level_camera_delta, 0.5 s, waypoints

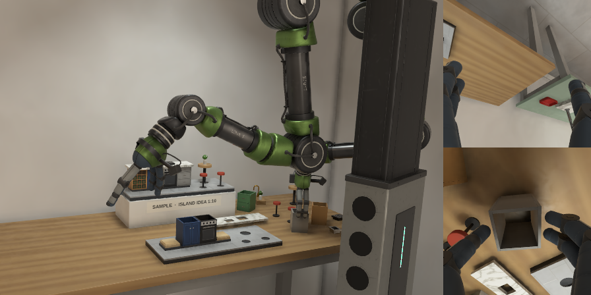R 308 503 1685, 0 100 0, -3 0 -100, 66, tips 0 -42 145, 12 42 147, -12 40 146. L -193 307 1106, -35 91 22, -54 0 -84, 126, tips 0 75 145, 12 -74 147, -12 -74 147. Base. Camera 580, 1 17 99, 100 -4 0

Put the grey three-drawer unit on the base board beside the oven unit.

R500508500500500500474t500509500i500491500m500491500 L499500500499499500500 B500500500
